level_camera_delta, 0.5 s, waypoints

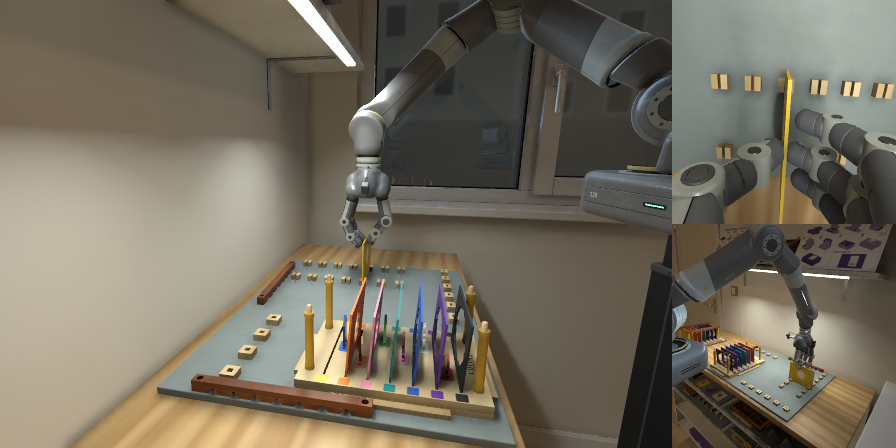R 82 234 931, 0 100 0, -98 0 21, 0, tips 0 -11 175, 30 18 178, 0 10 175, -30 18 178. Base. Camera 361, 0 21 98, 100 -1 0

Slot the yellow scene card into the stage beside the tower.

R495464476500500500500t500511495i500499499m500487494r500499499 B500500500
